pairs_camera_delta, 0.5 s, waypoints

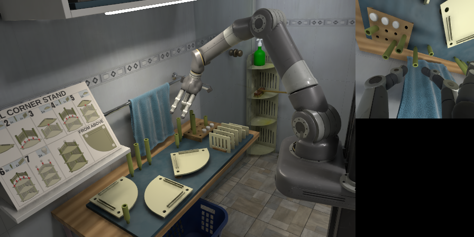R 43 -63 1503, -24 82 52, -39 41 -82, 34, tips 0 -30 176, 30 125 157, 0 27 178, -30 125 157. Base. Camera 802, -9 -90 -42

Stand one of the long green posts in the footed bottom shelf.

position x=-40 y=+26 z=+28 rotation rx=+1.8 ry=-2.0 rz=+3.0 grip=+1 thumb thumb_x=+0 thumb_y=+0 thumb_z=+0 index index_x=+0 index_y=+0 index_z=+0 middle middle_x=+0 middle_y=+0 middle_z=+0 ring ring_x=+0 ring_y=+0 ring_z=+0 | base forward=+0 left=+0 turn_left=+0.0
